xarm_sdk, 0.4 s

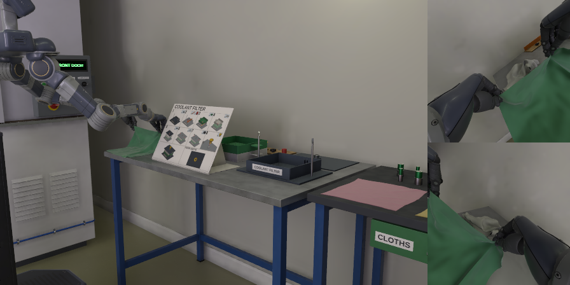R 692 -144 968, 38 19 -90, 88 23 42, 0, tips 14 51 123, 22 55 127, 2 52 128, -13 47 122, -28 49 109. L 666 62 967, 39 -18 -90, -89 19 -42, 0, tips 15 -53 122, 24 -57 127, 4 -47 125, -12 -47 122, -27 -49 109. Base. Camera -556 -1864 1270, 68 71 -17, 72 -70 -1
right.set_servo_cartesian([691.9, -143.9, 967.6, 155.0, -4.7, 106.8])
right.set_gripper_position(0)
right.move_thumb(13.5, 51.3, 123.0)
right.move_index(21.7, 54.9, 126.7)
right.move_middle(2.4, 52.0, 128.3)
right.move_ring(-12.5, 47.1, 121.8)
right.move_little(-27.8, 49.0, 108.7)
left.set_servo_cartesian([666.4, 61.9, 967.0, -154.8, -4.6, -104.3])
left.set_gripper_position(0)
left.move_thumb(14.7, -53.1, 122.3)
left.move_index(23.5, -56.6, 127.4)
left.move_middle(3.6, -46.8, 124.8)
left.move_ring(-12.4, -47.0, 121.6)
left.move_little(-27.1, -49.2, 109.5)
base.move(0.0, 0.0, 0.0)

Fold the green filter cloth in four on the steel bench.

right.set_servo_cartesian([659.6, -144.5, 980.9, 155.0, -4.7, 106.7])
right.move_thumb(21.6, 91.2, 96.4)
right.move_index(19.0, 26.5, 112.4)
right.move_middle(5.4, 34.4, 118.0)
right.move_ring(-12.5, 47.2, 121.6)
right.move_little(-27.8, 49.4, 108.7)
left.set_servo_cartesian([643.1, 62.1, 973.4, -154.8, -4.6, -104.4])
left.move_thumb(21.6, -90.2, 96.8)
left.move_index(17.9, -24.0, 111.7)
left.move_middle(5.5, -34.1, 117.3)
left.move_ring(-12.4, -46.5, 121.8)
left.move_little(-27.0, -49.9, 109.5)
